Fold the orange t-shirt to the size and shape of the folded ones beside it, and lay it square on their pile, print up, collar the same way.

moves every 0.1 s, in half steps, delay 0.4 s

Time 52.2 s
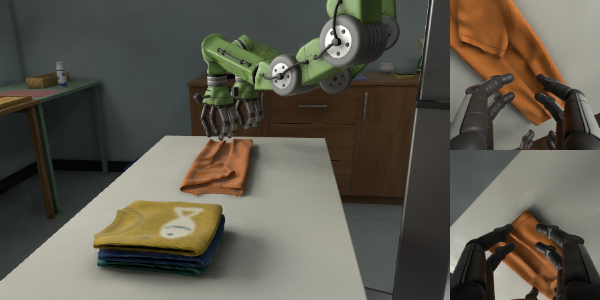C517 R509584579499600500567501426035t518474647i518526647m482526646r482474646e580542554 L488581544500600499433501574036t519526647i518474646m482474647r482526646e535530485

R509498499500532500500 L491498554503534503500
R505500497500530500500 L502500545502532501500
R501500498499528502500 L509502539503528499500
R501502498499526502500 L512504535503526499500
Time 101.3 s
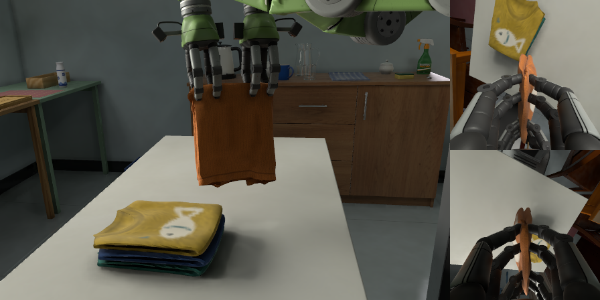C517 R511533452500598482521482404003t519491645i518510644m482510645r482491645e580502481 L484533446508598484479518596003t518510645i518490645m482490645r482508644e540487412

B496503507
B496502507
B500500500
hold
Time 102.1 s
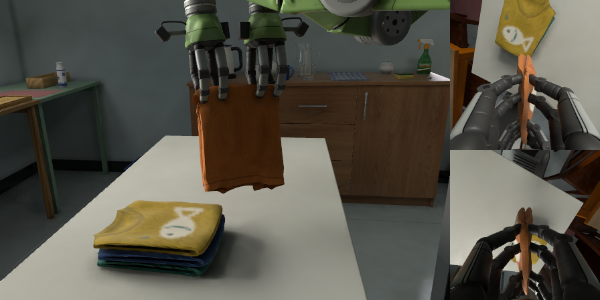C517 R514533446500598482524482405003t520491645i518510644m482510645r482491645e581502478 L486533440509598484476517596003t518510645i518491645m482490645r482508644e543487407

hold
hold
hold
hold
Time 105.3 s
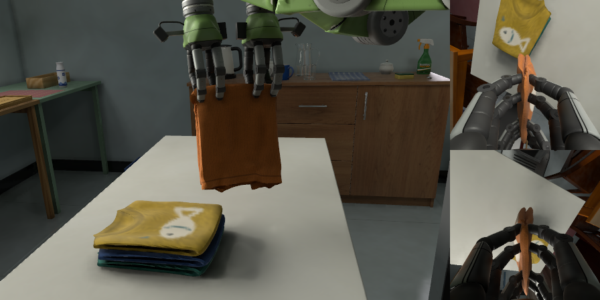C517 R512533448500598482523482404003t520491645i518510644m482510645r482491645e580502479 L485533442509598484477518596003t518510645i518490645m482490645r482508644e542487409

hold
hold
hold
hold
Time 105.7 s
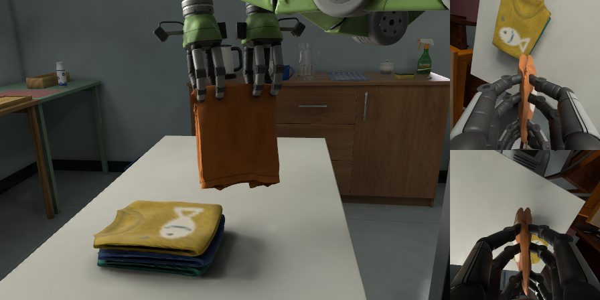C517 R512533448500598482523482404003t520491645i518510644m482510645r482491645e580502479 L485533442509598484477518596003t518510645i518490645m482490645r482508644e542487409

hold
hold
hold
hold
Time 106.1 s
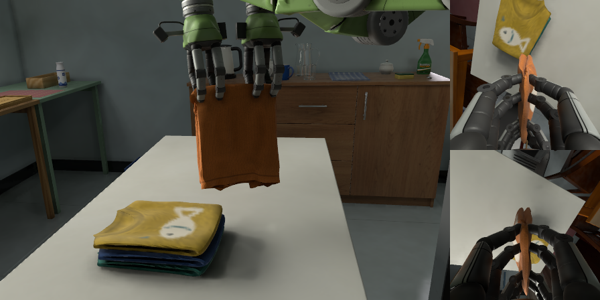C517 R512534448500598482523482404003t520491645i518510644m482510645r482491645e580502479 L485533442509598484477518596003t518510645i518490645m482490645r482508644e542487409

hold
hold
hold
hold
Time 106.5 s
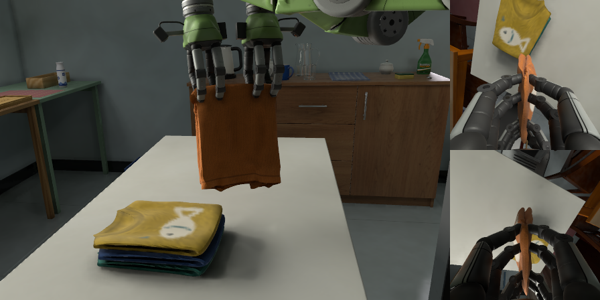C517 R512533448500598482523482404003t520491645i518510644m482510645r482491645e580502479 L485533442509598484477518596003t518510645i518490645m482490645r482508644e542487409

R492498498502496501500 L494498494502496501500
R482498496504492501500 L485498489502492501500
R476498496504488501500 L480498485504488501500
R473500498503488503500 L476500484504488501500e487498494
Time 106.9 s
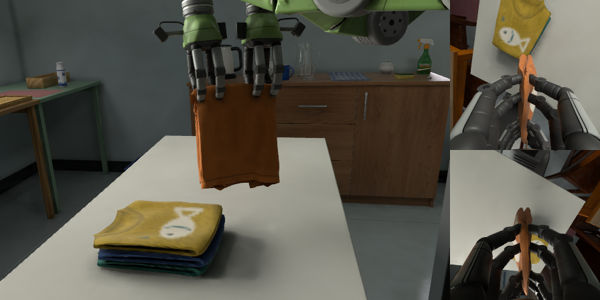C517 R512534448500598482523482404003t520491645i518510644m482510645r482491645e580502479 L485533442509598484477518596003t518510645i518490645m482490645r482508644e542487409

R470500496503486503500 L474500483503486503500e485496493
R468498496503486503500 L474498483503486503500e483496493
R466498495505484504500 L472498483505484504500e483496493
R463498497505484504500e479498493 L468498481505484504500e480492491
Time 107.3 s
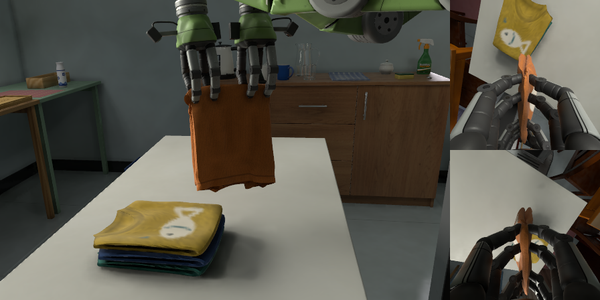C517 R508533448501599484528484405003t520491645i518510644m482510645r482491645e577501478 L482533440509599486472516595003t518510645i518490645m482490645r482508644e540488408

R461498496505482504500e481500494 L467500479505482504500e480492491
R458498495506482502500e481500494 L467500479506482502500e478494489
R453498495508480502500 L465498478507480504500e476500490
R451496495508480502500 L463498478507480504500
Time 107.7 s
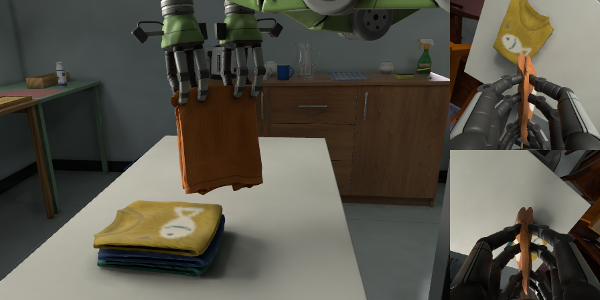C517 R501534448501599487538487409003t520491645i518510644m482510645r482491645e571499477 L475533437509599490462513591003t518510645i518491645m482490645r482508644e537486407

R451496495505480504500 L464498476505478504500
R451498495504478506500 L461498477504478506500
R449498494504478506500 L461498477504478506500
R447498494506478506500 L461498477506478506500
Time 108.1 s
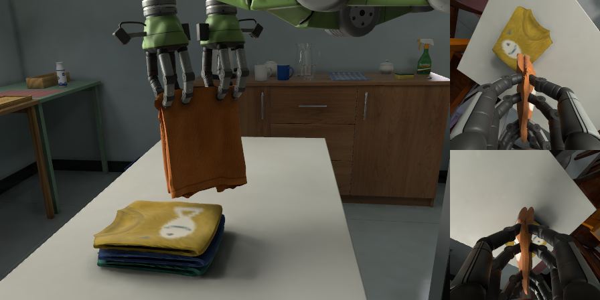C517 R492534447501600491550492414003t520491645i518510644m482510645r482491645e562497474 L468534433508600495450509586003t517510645i518491645m482490645r482508644e532485405

R447498494506478508500 L461498477506478506500
R446498493504476508500 L461498477506476506500
R445498495504476508500 L461498477504476506500
R445498495504476508500 L461498477504476506500
